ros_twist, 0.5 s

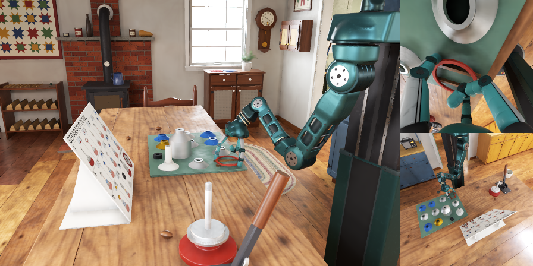R 239 -380 20, 23 11 -97, -81 57 -13, 84, tips 0 -64 158, -19 -11 99, -57 33 157. Base. Camera 894 663 525, -41 -86 -31, -90 43 0

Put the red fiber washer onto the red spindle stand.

twist: {linear: {x: 0.024, y: 0.010, z: 0.034}, angular: {x: 0.00, y: 0.00, z: 0.07}}
gripper: {position: 0.069}
thumb: {thumb_x: 0.000, thumb_y: 0.003, thumb_z: 0.000}
index: {index_x: 0.000, index_y: 0.000, index_z: 0.000}
middle: {middle_x: 0.000, middle_y: 0.000, middle_z: 0.000}
cmd_vel: {linear: {x: 0.000, y: 0.000}, angular: {z: 0.000}}
